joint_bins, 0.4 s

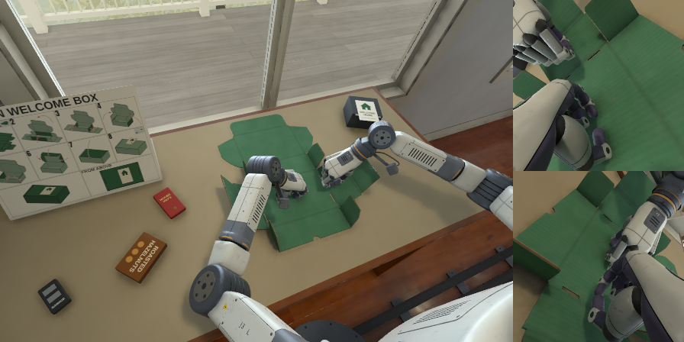R joints 50 38 -56 90 87 -71 -51, 531 -120 35, 1 0 -100, 3 100 0, 0, tips 18 38 106, 19 51 107, 7 44 68, -10 41 60, -22 40 54. L joints 46 20 -52 78 75 -73 -53, 546 17 -5, 1 -1 -100, 3 100 -1, 7, tips 17 -31 103, 18 -64 104, 6 -43 72, -9 -41 64, -21 -40 58. Torso joints 659. Base. Camera 179 353 775, 52 -28 -80, -37 -92 9

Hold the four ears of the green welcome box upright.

130 131 129 136 129 125 134 16 128 120 129 127 140 129 128 128 129 128 127 132 128 128 129 128 128 128 128 128 128 128 34 128 128 128 128 128 128 128 128 128 128 128 128 128 128 128 128 128 128 128
